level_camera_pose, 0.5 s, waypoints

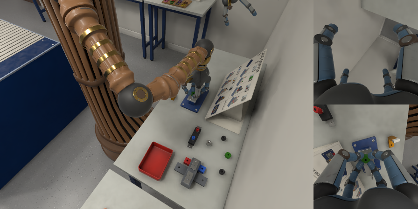R 204 740 682, 0 100 0, 0 0 100, 22, tips 0 -21 178, 21 0 178, 0 21 177, -21 -1 177. L 508 488 1151, 68 70 21, -62 70 -35, 195, tips 0 110 179, 110 0 179, 0 -110 179, -110 0 179. Base. Camera 845, 0 78 63, 100 0 0
R551685420500600500500500600022t500500500i500500500m500500500r500500500 L627622538568570521438570465195t500500500i500500500m500500500r500500500 B500500500

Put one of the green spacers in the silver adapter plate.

R551691420500600500499500600007t500506497i492500496m500493496r507500496
